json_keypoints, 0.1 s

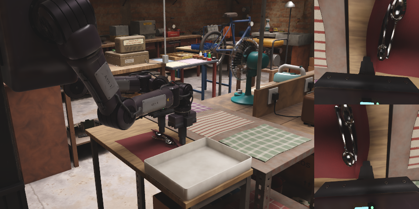R 547 -70 16, 0 0 -100, 100 0 0, 0. L 556 80 16, 0 0 -100, -100 1 0, 0. Base. Camera -176 -902 526, 56 77 -30, 80 -59 -3
{"right": {"points": [547.5, -69.6, 136.1, 537.3, -69.5, 16.2, 557.3, -69.6, 16.1]}, "left": {"points": [556.2, 79.9, 136.3, 546.0, 79.6, 16.4, 566.0, 79.5, 16.3]}, "base": [0.0, 0.0, 0.000]}

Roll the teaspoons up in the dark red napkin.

{"right": {"points": [546.6, -71.2, 140.4, 528.8, -71.1, 20.4, 563.8, -71.3, 20.3]}, "left": {"points": [554.5, 81.1, 140.6, 537.2, 81.0, 20.6, 572.2, 80.8, 20.7]}, "base": [0.0, 0.2, 0.000]}
